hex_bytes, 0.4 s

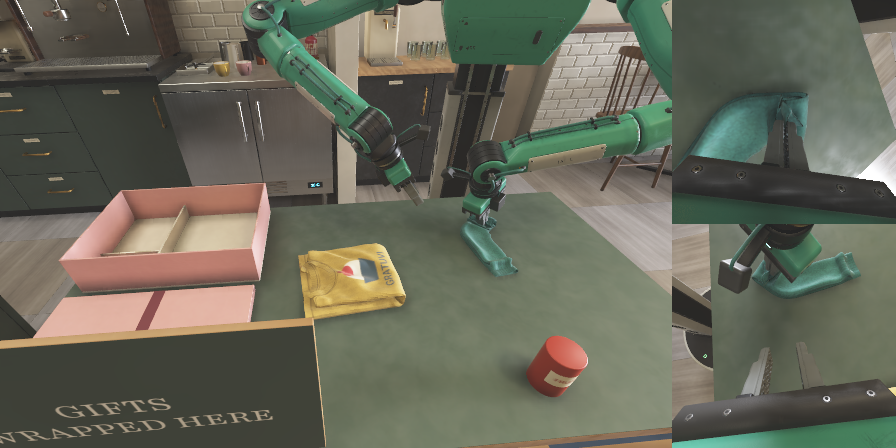R 187 421 661, 58 82 5, 7 1 -100, 30. L 378 510 680, 28 92 25, 70 -38 61, 3. Base. Camera 541, -1 61 79, 100 2 0

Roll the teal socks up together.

800800800800800800BAC7FC7A07E0B2C80D80EE48800800800
